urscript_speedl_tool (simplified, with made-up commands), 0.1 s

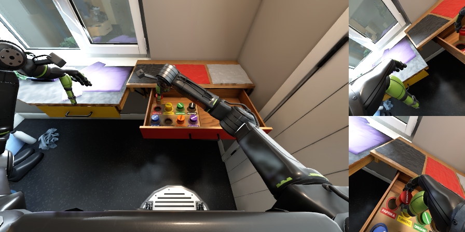R -83 418 493, -22 97 1, -1 -1 100, 33, tips 15 21 124, 24 68 125, 6 69 125, -10 43 56, -22 42 51. L -381 304 381, 0 100 0, 0 0 -100, 96, tips 15 12 123, 21 -106 124, 4 -106 125, -13 -107 122, -28 -104 102. Base. Head 0 50. Camera 543, 0 77 64, 100 0 0

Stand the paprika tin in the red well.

right: speedl(in_tool([0.017, -0.017, 0.116, 0.00, 0.00, 0.00]), a=5)
right: rq_move(208)
right: set_thumb([0.000, 0.000, 0.000])
right: set_index([0.000, 0.000, 0.000])
right: set_middle([0.000, 0.000, 0.000])
right: set_ring([0.000, 0.000, 0.000])
right: set_little([0.000, 0.000, 0.000])
left: speedl(in_tool([-0.004, 0.001, 0.002, 0.00, 0.00, 0.00]), a=5)
left: rq_move(0)
left: set_thumb([0.000, 0.000, 0.000])
left: set_index([0.000, 0.000, 0.000])
left: set_middle([0.000, 0.000, 0.000])
left: set_ring([0.000, 0.000, 0.000])
left: set_little([0.000, 0.000, 0.000])
set_base([0.000, 0.000, 0.00])
set_head([0.00, 0.00])
